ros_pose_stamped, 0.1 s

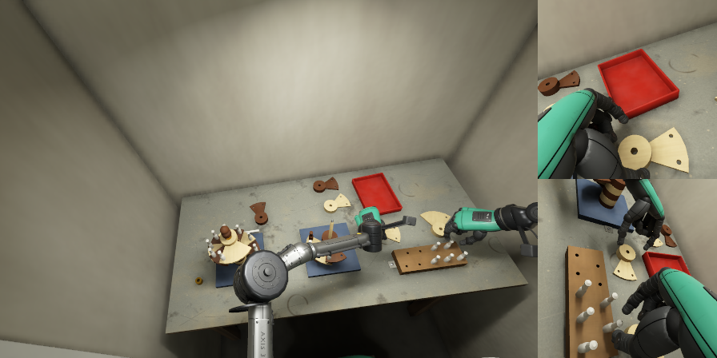R 440 -361 947, -4 2 -100, 57 82 -1, 12, tips 15 28 124, 15 66 125, 6 44 74, -10 40 66, -21 39 59. L 539 -180 905, 0 -42 -91, -100 0 1, 42, tips 15 -8 124, 15 -86 126, 6 -43 74, -10 -40 66, -21 -39 60. Base. Camera 158 139 1741, 62 2 -79, -11 -99 -12
right_pose: {position: {x: 0.4401, y: -0.3614, z: 0.9471}, orientation: {x: -0.299, y: -0.954, z: -0.005, w: 0.025}}
right_gripper: {position: 0.0116}
right_thumb: {thumb_x: 0.0150, thumb_y: 0.0281, thumb_z: 0.1242}
right_index: {index_x: 0.0151, index_y: 0.0658, index_z: 0.1254}
right_middle: {middle_x: 0.0063, middle_y: 0.0437, middle_z: 0.0742}
right_ring: {ring_x: -0.0099, ring_y: 0.0401, ring_z: 0.0661}
right_little: {little_x: -0.0212, little_y: 0.0391, little_z: 0.0595}
left_pose: {position: {x: 0.5395, y: -0.1800, z: 0.9045}, orientation: {x: 0.691, y: -0.689, z: 0.151, w: 0.155}}
left_gripper: {position: 0.0417}
left_thumb: {thumb_x: 0.0153, thumb_y: -0.0077, thumb_z: 0.1244}
left_index: {index_x: 0.0150, index_y: -0.0855, index_z: 0.1256}
left_middle: {middle_x: 0.0061, middle_y: -0.0433, middle_z: 0.0743}
left_ring: {ring_x: -0.0098, ring_y: -0.0399, ring_z: 0.0659}
left_little: {little_x: -0.0210, little_y: -0.0394, little_z: 0.0596}
base: {forward: 0.0000, left: 0.0000, turn_left: 0.000}

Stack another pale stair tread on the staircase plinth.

right_pose: {position: {x: 0.4402, y: -0.3610, z: 0.9472}, orientation: {x: -0.299, y: -0.954, z: -0.005, w: 0.025}}
right_gripper: {position: 0.0111}
right_thumb: {thumb_x: 0.0151, thumb_y: 0.0286, thumb_z: 0.1243}
right_index: {index_x: 0.0149, index_y: 0.0654, index_z: 0.1253}
right_middle: {middle_x: 0.0063, middle_y: 0.0438, middle_z: 0.0745}
right_ring: {ring_x: -0.0100, ring_y: 0.0401, ring_z: 0.0659}
right_little: {little_x: -0.0210, little_y: 0.0395, little_z: 0.0591}
left_pose: {position: {x: 0.5386, y: -0.1780, z: 0.8863}, orientation: {x: 0.691, y: -0.689, z: 0.151, w: 0.155}}
left_gripper: {position: 0.0412}
left_thumb: {thumb_x: 0.0148, thumb_y: -0.0076, thumb_z: 0.1244}
left_index: {index_x: 0.0151, index_y: -0.0857, index_z: 0.1258}
left_middle: {middle_x: 0.0061, middle_y: -0.0433, middle_z: 0.0744}
left_ring: {ring_x: -0.0098, ring_y: -0.0398, ring_z: 0.0658}
left_little: {little_x: -0.0207, little_y: -0.0394, little_z: 0.0597}
